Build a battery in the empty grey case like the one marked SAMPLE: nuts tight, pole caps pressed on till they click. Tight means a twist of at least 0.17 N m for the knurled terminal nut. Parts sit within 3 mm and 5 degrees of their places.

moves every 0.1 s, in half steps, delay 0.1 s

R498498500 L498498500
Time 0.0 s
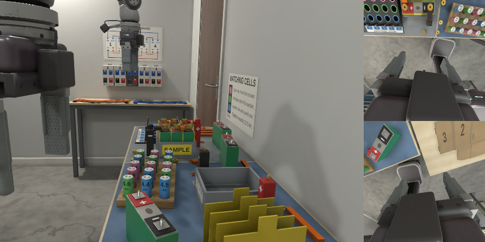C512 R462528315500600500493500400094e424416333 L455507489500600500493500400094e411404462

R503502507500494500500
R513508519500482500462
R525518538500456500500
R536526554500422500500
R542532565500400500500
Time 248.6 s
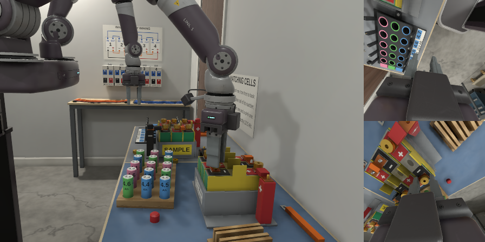C512 R523556394500600500473500404029e472452401 L450545536500600500403500474034e429422526

R497498501500386500500
R498498499500390500500
R498498499500390500500
R498498499500388500500
R497498501500388500500
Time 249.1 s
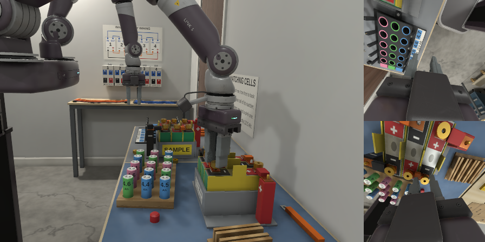C512 R523556394500600500572500430029e472453401 L450545536500600500403500474034e429422526

R497498501500390500500
R497498501501388498500
R498498499501388498500
R498498499498388499500
R498498499498390499500
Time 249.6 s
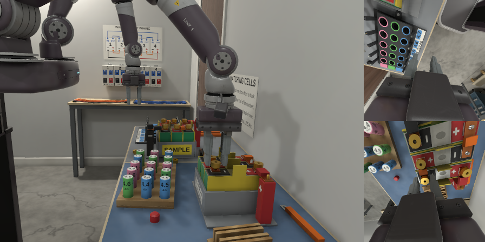C512 R523556394500600500596500528029e472453401 L450545536500600500403500474034e429422526

R497498501500388500500
R497498501500396500472
R498498499500434500500
hold
hold
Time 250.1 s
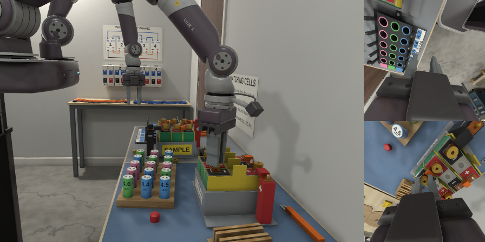C512 R523556394500600500554500584020e472453401 L450545536500600500403500474034e429422526

R498498499500508500500
R500498500500548500500
R498498499500590500500
R498498499500608500500
R498498499500612500500
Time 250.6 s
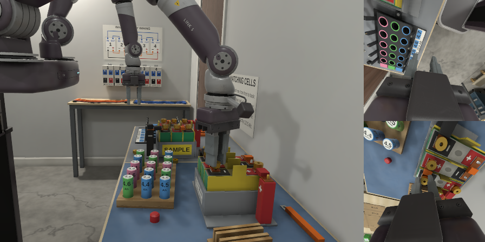C512 R523556394500600500590500543020e472453401 L450545536500600500403500474034e429422526

R498498499500614500500
R498498499500612500500
R498498499500612500500
R496498498500612500500
R496498498500612500500
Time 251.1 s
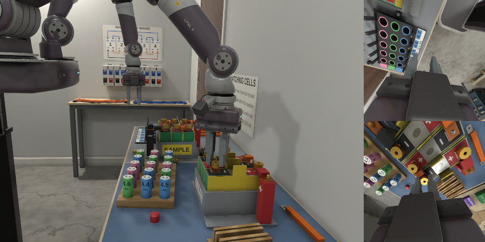C512 R524556394500600500581500442020e472453401 L450545536500600500403500474034e428422526

R496498500500612500500
R496498500500612500500
R496498500500610500500
R496498500500612500500
R496498500500612500500
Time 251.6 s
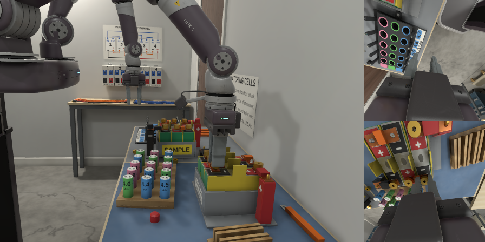C512 R524556394501600500489500401020e472453401 L450545536500600500403500474034e428422526

R496498500500612500500
R495498502500614500500
R495498502500612500500
R495498502502610501500
R497498503502610501500
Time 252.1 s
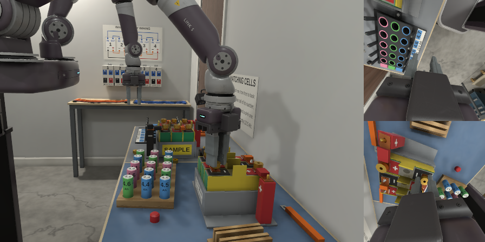C512 R524556393501600500408500461020e472452401 L450545536500600500403500474034e428422526

R497498503500612500500
R497498503500612500500
R497498503502610501500
R497500503500612500500
R498500504500614500500
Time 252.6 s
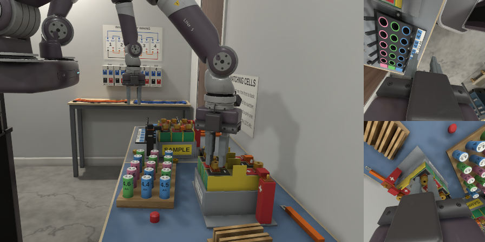C512 R523556393500600500420500560020e472453401 L450545536500600500403500474034e429422526

R499500502500612500500
R499500502500606500500
R499498502500564500500
R499498502500522500500
hold
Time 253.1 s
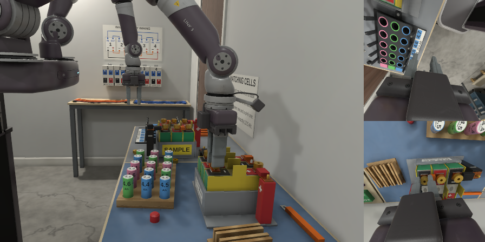C512 R523556393500600500480500598020e472453401 L450545536500600500403500474034e429422526

hold
R499498502500500500510
R499498502500500500509
hold
hold
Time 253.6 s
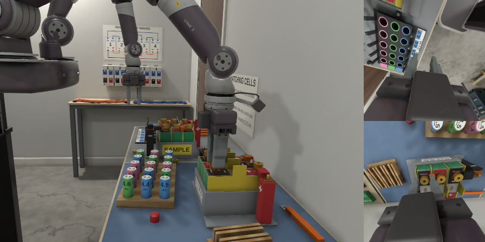C512 R523556394500600500480500598029e472453401 L450545536500600500403500474034e429422526

R498498499501490498500
R498498499501452498500
R497496501500412500500
R497496501500392500500
R498498499500388500500
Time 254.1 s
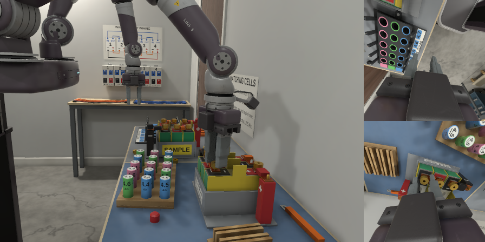C512 R523556394500600500431500572029e472453401 L450545536500600500403500474034e429422526

R498498499500390500500
R498498499500390500500
R497498501500388500500
R497498501500386500500
R497498501500388500500
